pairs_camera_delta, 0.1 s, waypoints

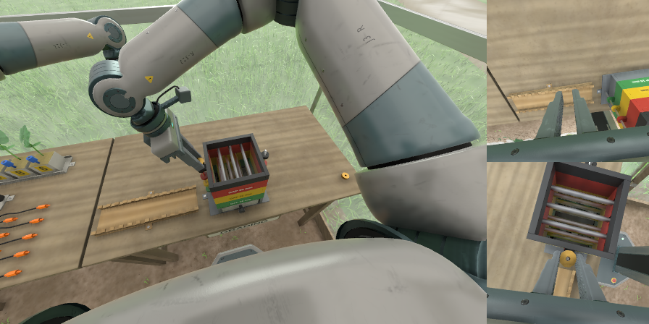R -138 -2 488, 27 46 85, 35 78 -53, 30. L -346 -134 586, 8 81 59, 97 -21 14, 19. Base. Camera 658, 0 -57 -82

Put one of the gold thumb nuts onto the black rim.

R: position x=+0 y=+6 z=+9 rotation rx=-0.1 ry=+3.8 rz=+5.4 grip=-30 | L: position x=+0 y=+0 z=+0 rotation rx=+0.0 ry=-0.6 rz=-0.3 | base forward=+0 left=+0 turn_left=+0.0
